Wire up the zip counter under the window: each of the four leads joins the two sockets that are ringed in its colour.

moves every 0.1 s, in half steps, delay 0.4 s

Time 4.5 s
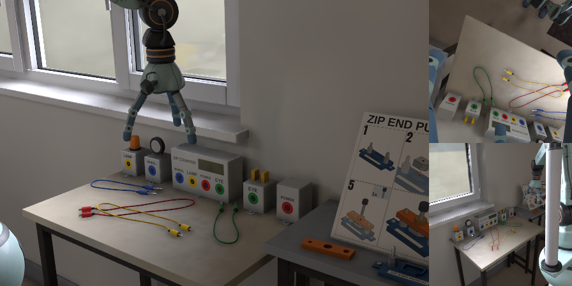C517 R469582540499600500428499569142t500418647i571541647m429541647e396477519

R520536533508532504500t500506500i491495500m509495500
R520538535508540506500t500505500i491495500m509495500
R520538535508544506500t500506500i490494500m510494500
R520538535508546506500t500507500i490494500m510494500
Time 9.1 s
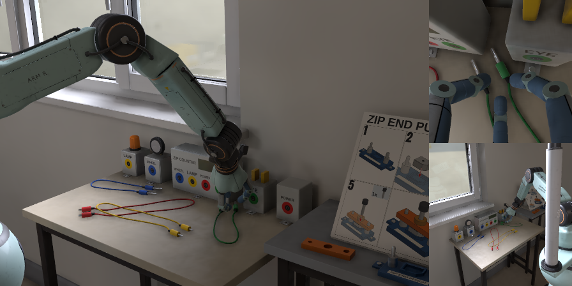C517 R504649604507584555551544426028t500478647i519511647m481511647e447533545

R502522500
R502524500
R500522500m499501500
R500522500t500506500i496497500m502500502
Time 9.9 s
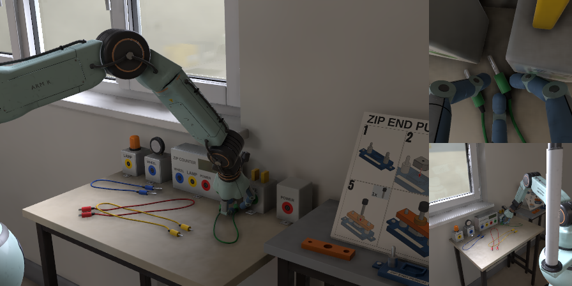C517 R506657609507583555553543427023t500478647i519511647m487505643e448541548

Rt500506499m493508504
Rt500505499
Rt500506497i489495495m503501500
R500510502t500518489i473485482m518493489
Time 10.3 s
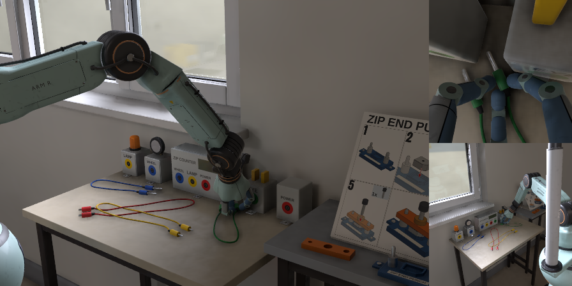C517 R506657609507583555553543427012t500486647i517508647m492502642e448542548

R500508502t500528480i461478467m530486475
R498504502t500529478i459478463m531485471
R498496498
R498488494
R501486484t500527480i464478468m529488475
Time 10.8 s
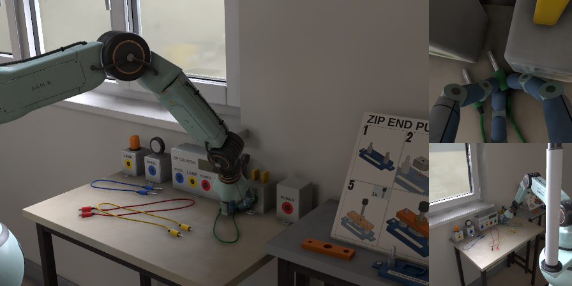C517 R506658609507583555553543427007t500490646i516508646m493501642e448542548

R499490476t500522485i471480476m525492482
R499494474t500519488i475481481m522495486
R499492476t500516490i479483484m519496489
R501484484t500517490i478482483m520496488
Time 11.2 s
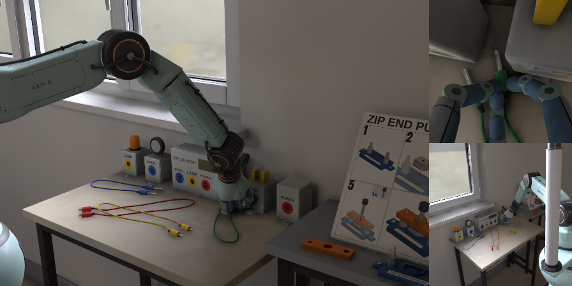C517 R506657608507583555553543427005t500492645i512510645m492498641e448541548

R501480490t500518489i477482482m521495487
R500486496t500519488i476481481m522495485
R500494498t500520487i475481480m523494484
Ri474480479m524494484
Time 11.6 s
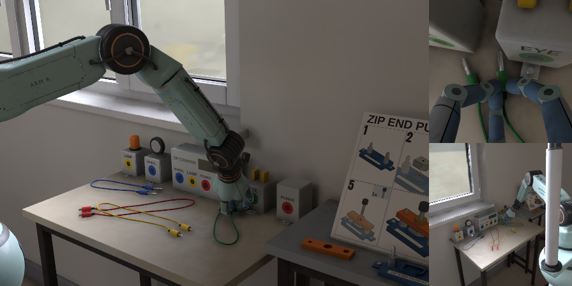C517 R506655603507583555553544427005t500492645i510511645m492497642e448538545

R500500500t500521486m524493483
R498498500
R494480492500502500500
R491464483500506500500
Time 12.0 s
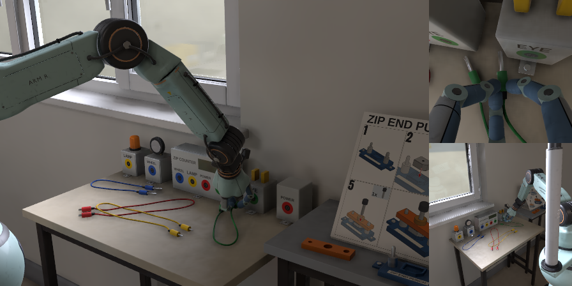C517 R506652602507583555553543427005t500492645i510511645m491497642e448535544

R491464477504512496500
R491476477506518494500
R493486478507522490500
R495494480503522488500
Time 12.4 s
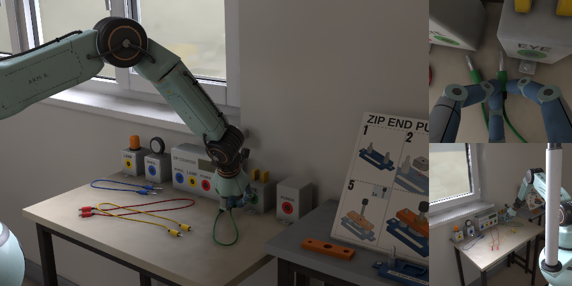C517 R505650601507583555553544427005t500492645i510511645m491497642e447533544

R497502484499522488500
R501508488497522490500
R504514492495520490500
R506518498492516492500
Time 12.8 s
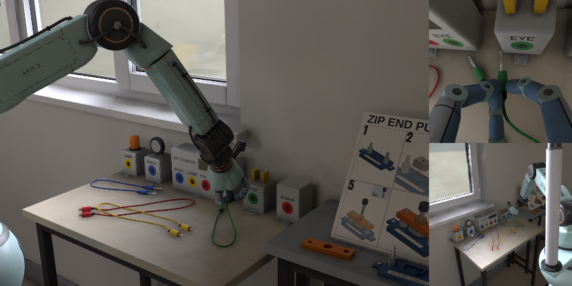C517 R504644597518580557545544423005t500492645i510511645m491497642e444524541

R508520504494510496500
R510518509496506496500
hold
R502504502
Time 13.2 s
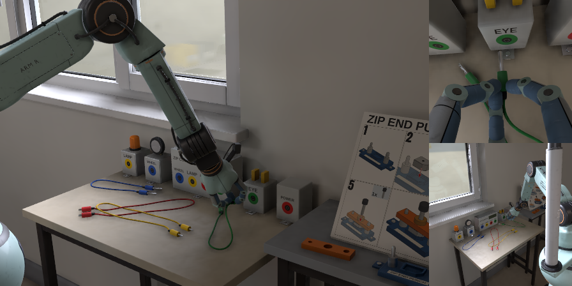C517 R505645594533579551536540415005t500492645i510511645m491497642e442522543

hold
hold
R508498506502498498500
R515496513
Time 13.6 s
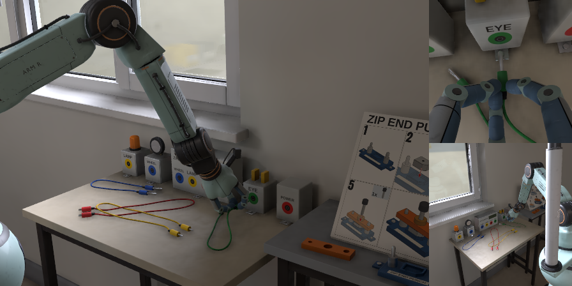C517 R506649595539580547532536412005t500492645i510511645m491497642e442525546

R515498513
R509498511
R509498511
R511500513
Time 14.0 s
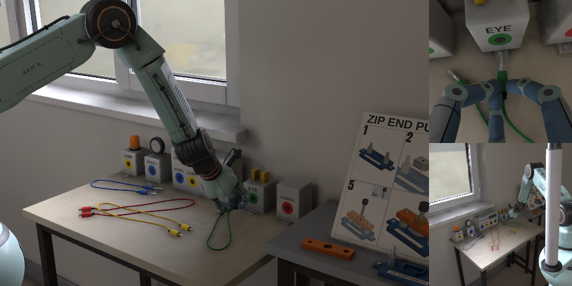C517 R507649595539579547533536413005t500492645i510511645m491497642e442525546

R513502517
R517500521
R521500523
R524498527502500498500t500523484i473477475m528492480
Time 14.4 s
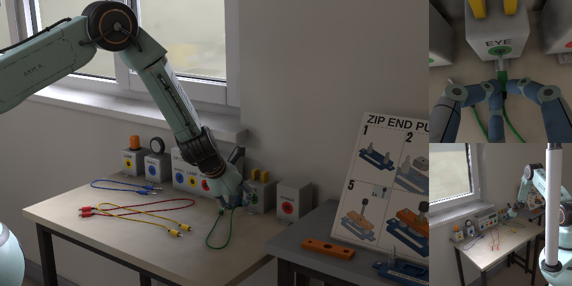C517 R510648598539579548534536413005t500492645i510511645m491497642e443526547

R519506525t500525481i475474472m530491476
R513510521t500525481i479474475m531491476
R505516514t500521485i487483486m526492481
Rt500518488i491486491m523495486
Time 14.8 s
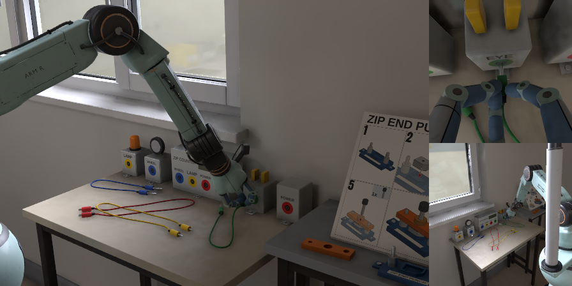C517 R513648601539579548533536413004t500493644i503513643m491496641e443529548

Rt500514491i495488495m519498490
R500518508t500510494i500491499m514500495
Rt500507497i504493502m510503498
Rt500502499i509498505m503506501
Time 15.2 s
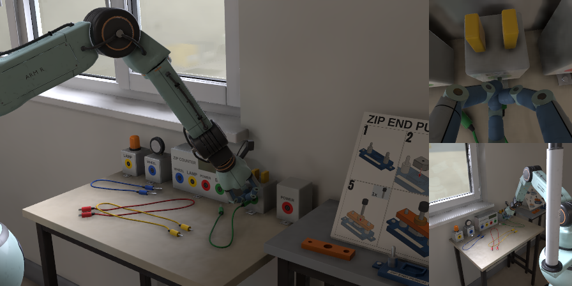C517 R516647604539579548534536413000t500494644i496507637m492496641e443530549

Rt500499500i511501507m499509503
Rt500501499i510502506
hold
Rm502506501
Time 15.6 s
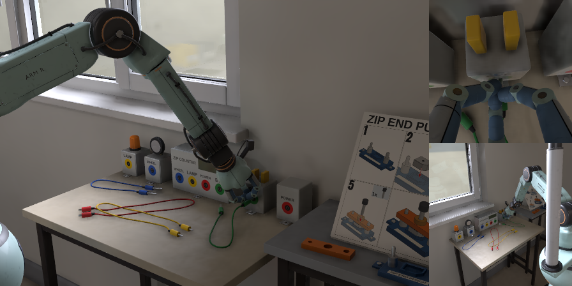C517 R516647605539579548534536413000t500492645i499505638m491497642e443530549

hold
hold
hold
hold
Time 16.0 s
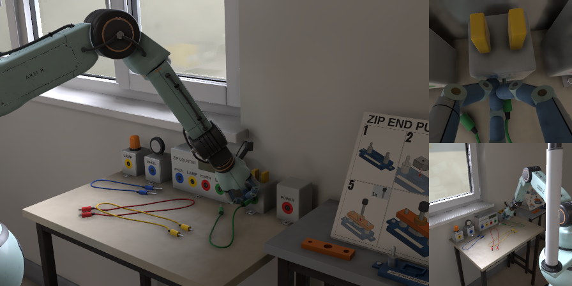C517 R515647605539578548534537413000t500490646i501502639m489500644e443531549

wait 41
R502500498
R498490496498500500500m501504501
R493482490496498502500t500499500i506503504m499505502
R485482483492494502500t500494501i505503503m496506502
R479486477488492503500t500491501i506504502m495507502
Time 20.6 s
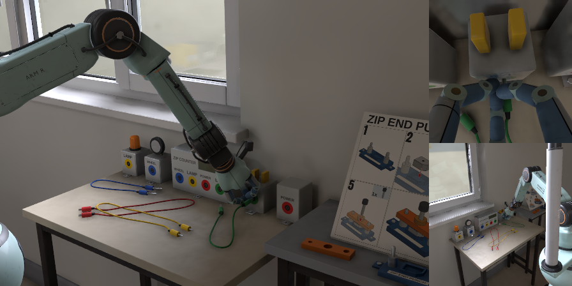C517 R515647605539578548534537413000t500490646i502502639m489500644e443531549

R478494471488492503500m495505501
R482502467488492503500m497503501
R486508465488494503500
R491510475492496504500
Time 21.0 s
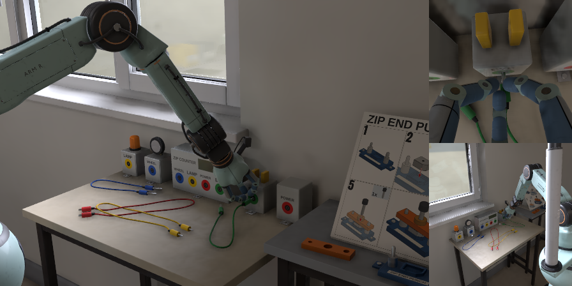C517 R513644603537581546536533413009t500488646i511507646m488505645e442527548

R495508490494496502500
hold
hold
hold
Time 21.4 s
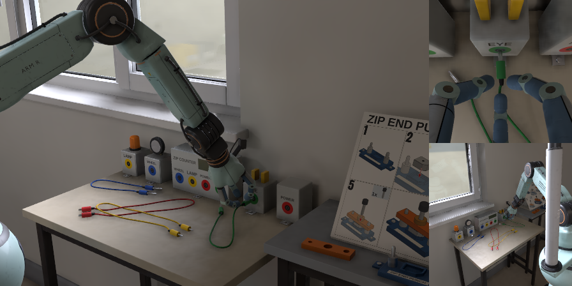C517 R509645596533585540540526412019t500482646i515509646m484509647e441523546

R502510502
R504520506500500502500
R504520506
R502516506
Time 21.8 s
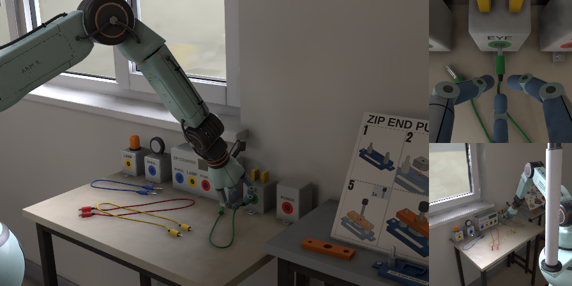C517 R509646595532586539541525412020t500482646i515509646m484509647e441523546

R502508504
hold
hold
Rt500504500i496497500m503498501
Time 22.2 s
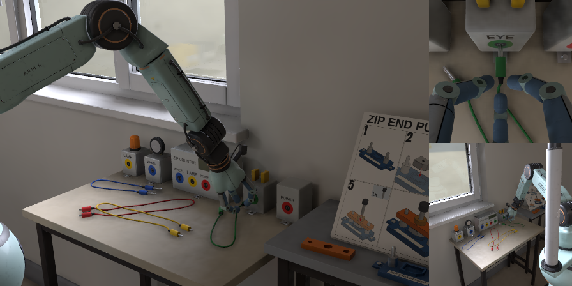C517 R509649596531587539541525412019t500482646i515509646m485509646e442526547

hold
Rt500504500m503498500
Rt500504500i496497500m505497500
Rt500504500i496498500m505497499
Rt500504500i496498500m505497499
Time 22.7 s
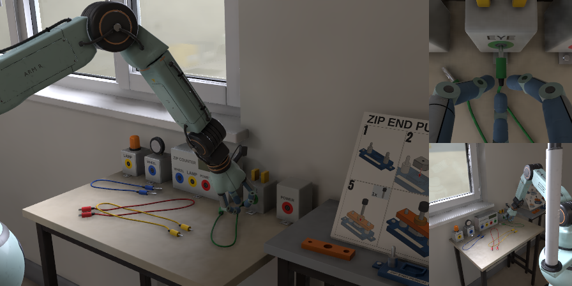C517 R509650596531587539541525412016t500484646i514508647m486508647e442527547

Rt500504500i499500500m507497499
Rt500505500m507497499
Rt500505500m503499499
Rt500506496i491495495m512494493
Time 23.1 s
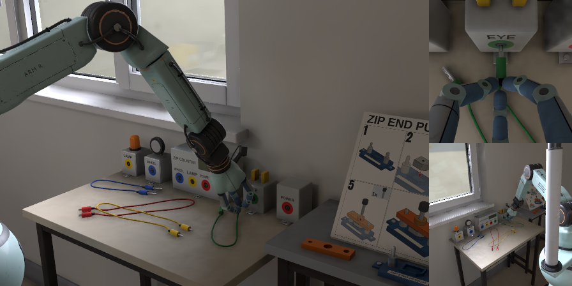C517 R509650596531587539541525412008t500489646i510506647m488506648e442527547

Rt500506496i490494495m513493493
hold
hold
hold
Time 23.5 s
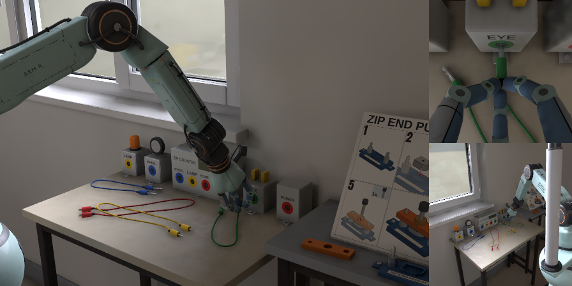C517 R509649596531587539541525412006t500492647i510507647m489506649e442527547

R511500511
R519498521
R521498523
R521498523
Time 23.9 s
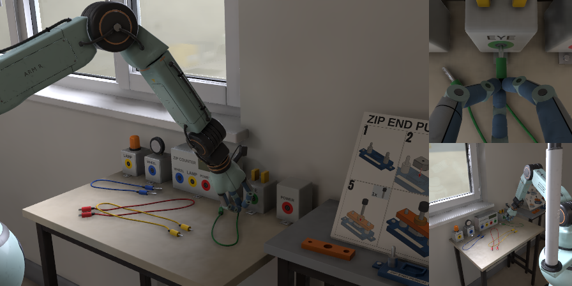C517 R509650596531587539541525412004t500492646i509506647m490504648e442527547

R523500523502502498500
R525502523
R517504515
R515502513
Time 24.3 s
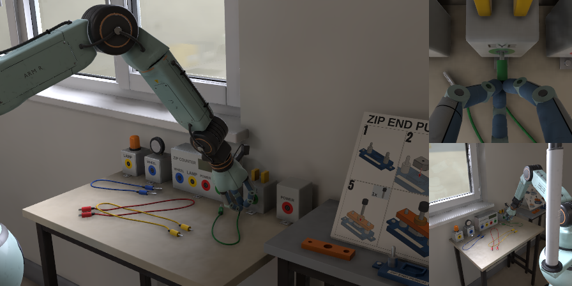C517 R510650598530587538541525412003t500494645i508508647m489505648e443528548

hold
hold
R510502507t500502499i494493496m510495494
R506502502t500495501i501497499m503500497
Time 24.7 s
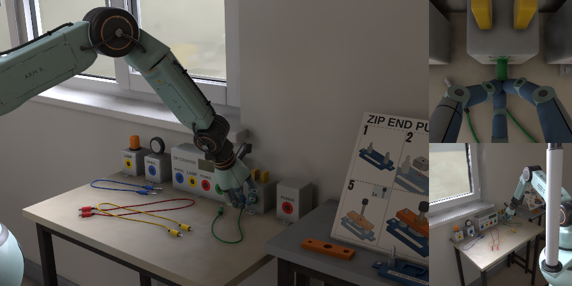C517 R512649600530587539540525412003t500494645i508508647m489505648e443530549

R502502502t500487502i509502500m495505498
R500502500t500485502i511504500m492506499
R498500500500500498500t500487501i512504500m492507499
Rt500494500
R496498498i503501500m497502500
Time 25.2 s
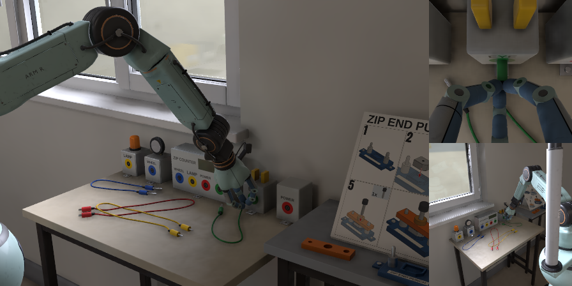C517 R512649600530587539540525412004t500493645i508507647m489505648e443529549

R496498496m499500500
R494492492
R491486487
R481478483498494502500i499500500m501500500
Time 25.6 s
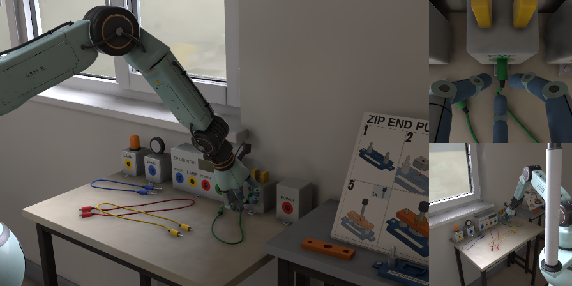C517 R512649600531587539540525412028t500478647i519511646m481511646e443529549

R473474482494484502500
R467476490492464498500
R460486502490442495500
R459498516488426491500
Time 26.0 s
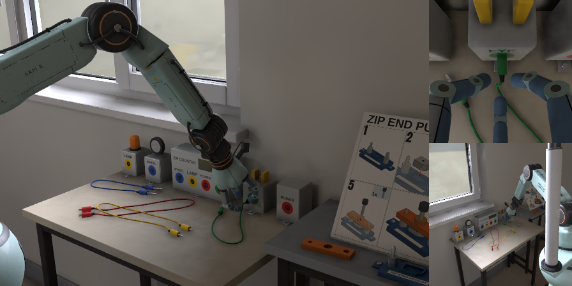C517 R511648599532586539540525412029t500478647i520511646m480511646e442526548

R462506528491420487500
R470516530495426488500
R478524529497436490500
R487526521498454494500
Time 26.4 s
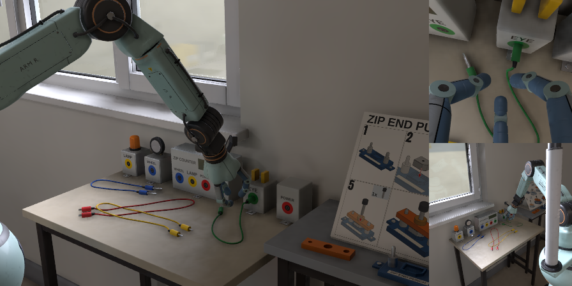C517 R503643597523588541562520424028t500478647i519511646m481511646e440521546

R491524514498470496500
R496514506500486498500
R500506502500496500500
R502500500
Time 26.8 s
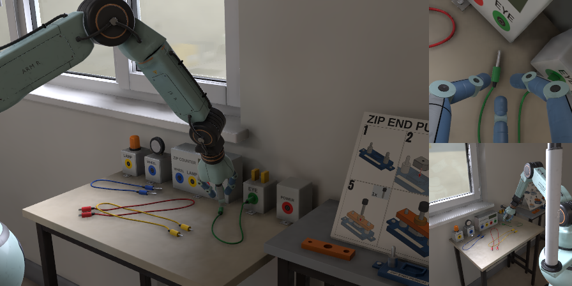C517 R496646602507589545594509467028t500478647i519511646m481511646e441525547

hold
hold
R508510502500498500500
R516520503
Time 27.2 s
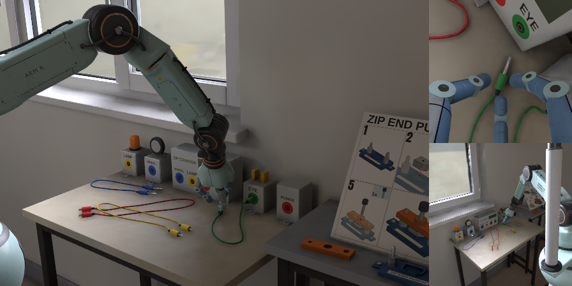C517 R495649604502589545598507481028t500478647i519511646m481511646e443528549

R512526503500498500500
R506524500
R500524500
R500522500
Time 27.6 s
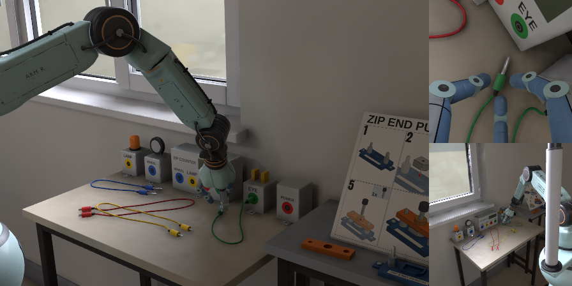C517 R496651605502589545598507482028t500478647i519511646m481511646e443529549

R500520500
R500520500t500505500i497498500m500499502
R498518502m498500503
Rt500505500i497498500m496500504
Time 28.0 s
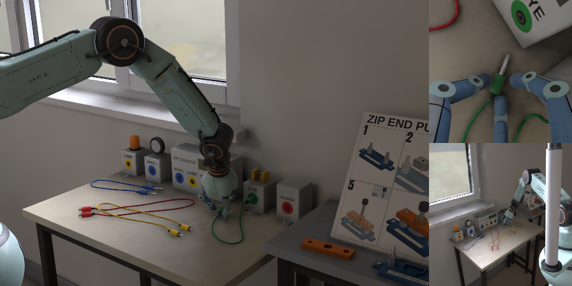C517 R497656605502589545598507482027t500478647i519511646m483510645e445535549

Rt500506500i496498500m492502504
Rt500500499
Ri496498500
Rt500499499i496498500
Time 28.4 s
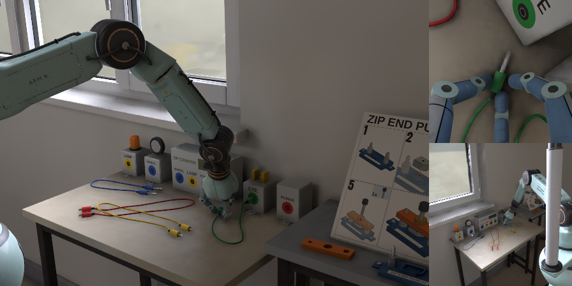C517 R497657604502589545598507482018t500480647i517510646m491508643e446536549

Ri496497500
Rt500499500i496497500
R498510502i496497500
R498508502i496498500
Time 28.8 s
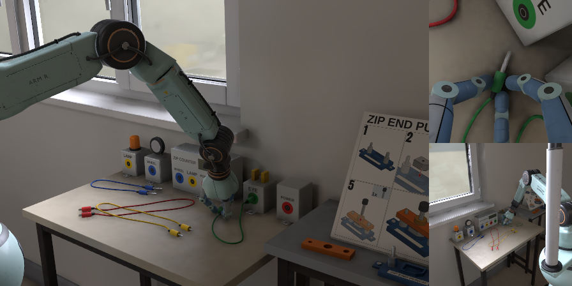C517 R497657604502589545598507482015t500480646i513508646m491507642e446536549

R498498502i499500499m493502504
R498486502t500513494i485491489m508494496
R498474502t500526486i471483474m523485482
R500470500t500532479i465480463m534480468
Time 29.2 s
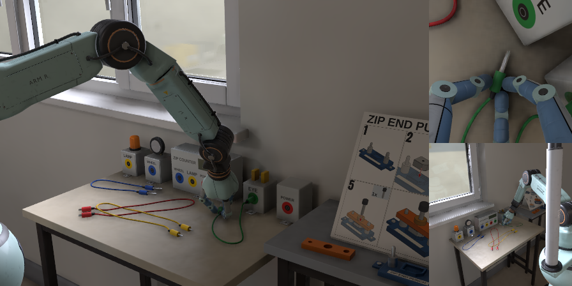C517 R497657604502589545598507482012t500480646i509505647m491507642e446536549

R500478500t500522486i473486474m528485476
Rt500496505i504503506m498504505
Rt500495505
Rt500497504i502503505m499503504
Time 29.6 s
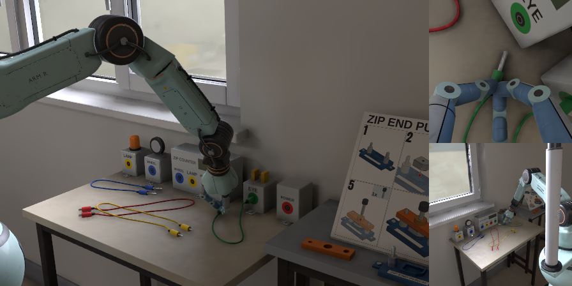C517 R497654605502589545598507482000t500489642i501500641m492503642e445534549

Rt500503501i500501502m503499501
Rt500505500m504498500
Rt500499500i505503500m498501500
R492492492t500489499i514508499m490506499
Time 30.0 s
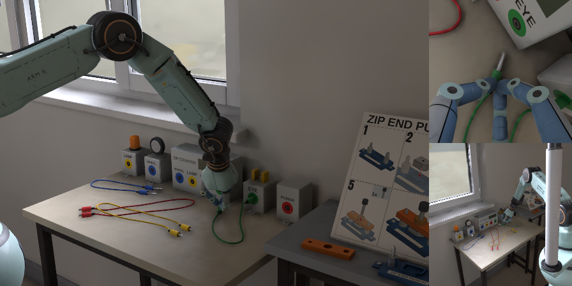C517 R497652605502589545598507482004t500486646i504502646m490506646e444532549

R485482483500502502500
R485480485t500492500m492505500
R490486495500500500500
R500496508500498498500
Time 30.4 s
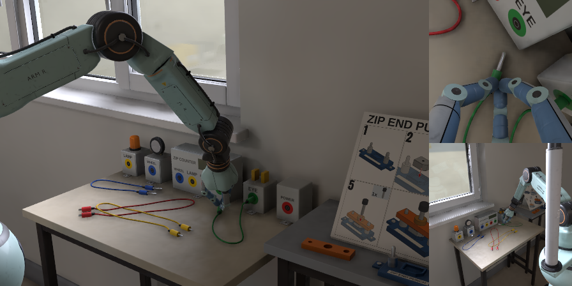C517 R497652605502589545598507482004t500488647i506503647m491505647e444532549

R503508514500498498500i501501500
R503512510
hold
hold
